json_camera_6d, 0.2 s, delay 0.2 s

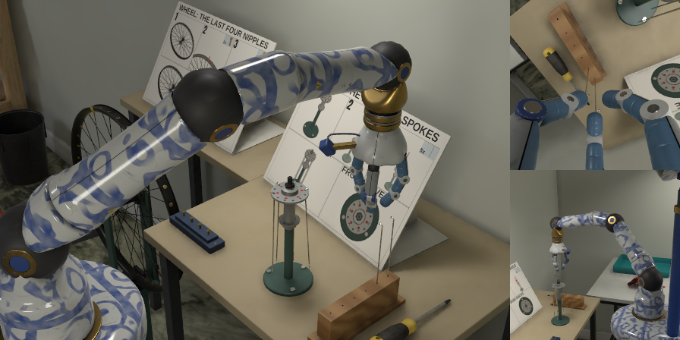R 206 51 1265, 1 85 53, 34 -50 79, 19, tips 0 -18 146, 15 9 147, -15 8 147. Base. Camera 1778, -1 -85 -53
{"arm": {"position": [0.206, 0.051, 1.265], "rotation": [-0.939, -0.175, 0.297, 0.345, -0.504, 0.792], "gripper": 0.019, "thumb": [0.000, -0.018, 0.146], "index": [0.015, 0.009, 0.147], "middle": [-0.015, 0.008, 0.147]}, "base": [0.000, 0.000, 0.000]}

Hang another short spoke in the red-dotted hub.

{"arm": {"position": [0.222, 0.094, 1.280], "rotation": [-0.941, -0.165, 0.295, 0.337, -0.508, 0.793], "gripper": 0.019, "thumb": [0.000, -0.018, 0.146], "index": [0.016, 0.009, 0.147], "middle": [-0.015, 0.009, 0.147]}, "base": [0.000, 0.000, 0.000]}
